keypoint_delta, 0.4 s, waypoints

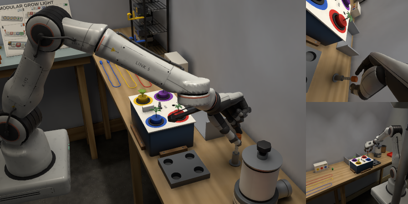R 252 680 885, 54 82 -15, 27 0 96, 20, tips 22 38 176, 22 96 177, 9 62 104, -14 57 92, -30 56 83. Base. Camera 800, -2 52 85, 100 3 0

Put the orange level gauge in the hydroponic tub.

R500500500501500504499500496t499501501i499496500m500500502r500500501l500499502
